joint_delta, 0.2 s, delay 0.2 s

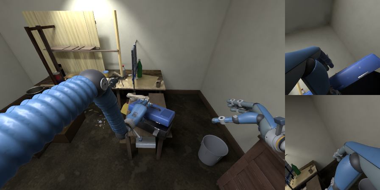R joints 141 33 -26 142 -35 77 53, 573 -436 474, 69 52 -50, 65 -74 13, 154, tips 26 -17 196, 37 167 199, 7 168 200, -22 168 194. L joints 92 -10 6 85 -18 80 -3, 803 -19 233, 69 -37 -62, -55 29 -79, 101, tips 26 -11 198, 37 -138 200, 7 -138 200, -22 -139 194. Torso joints 214. Camera 108 -1 905, 81 3 -58, 3 -100 0

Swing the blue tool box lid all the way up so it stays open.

R497501502499501501499500 L534494503515507487508495t500495500i500500500m500500500r500500500 T502
